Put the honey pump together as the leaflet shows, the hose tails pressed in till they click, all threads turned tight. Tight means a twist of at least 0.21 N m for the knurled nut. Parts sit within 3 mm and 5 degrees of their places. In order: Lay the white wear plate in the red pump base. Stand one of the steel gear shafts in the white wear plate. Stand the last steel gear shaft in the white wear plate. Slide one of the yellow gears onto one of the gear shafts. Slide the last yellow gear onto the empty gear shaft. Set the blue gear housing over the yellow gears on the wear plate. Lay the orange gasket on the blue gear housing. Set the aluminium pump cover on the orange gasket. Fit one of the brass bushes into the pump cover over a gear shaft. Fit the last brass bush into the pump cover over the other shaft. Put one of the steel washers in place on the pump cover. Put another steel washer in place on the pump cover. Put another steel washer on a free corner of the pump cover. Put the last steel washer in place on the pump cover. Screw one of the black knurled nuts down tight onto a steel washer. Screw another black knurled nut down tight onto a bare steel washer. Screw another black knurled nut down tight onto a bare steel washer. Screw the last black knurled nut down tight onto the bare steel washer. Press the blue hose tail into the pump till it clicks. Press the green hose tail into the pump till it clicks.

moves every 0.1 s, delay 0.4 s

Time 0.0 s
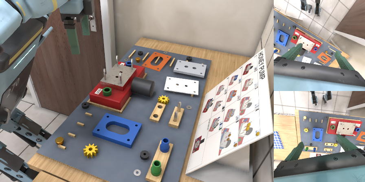C538 R461574396500600500506500600110e426546333 L454569477500600500506500600110e425550538

hold
B502502496
B509507487
B518515476
B527522464
B533526455
B538529449
B540530446
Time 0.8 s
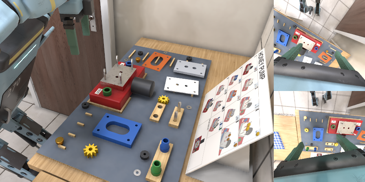C538 R461573395500600500508500600110e426546333 L457568476500600500508500600110e429550538

B539530446
B536529450
B532525457
B525520465
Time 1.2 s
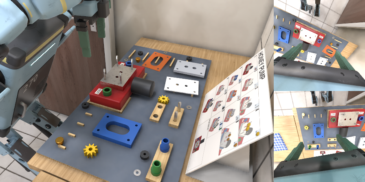C538 R472574391500600500522500598110e428546334 L479569473500600500522500598110e457550538

B517513476
B508506489
hold
hold
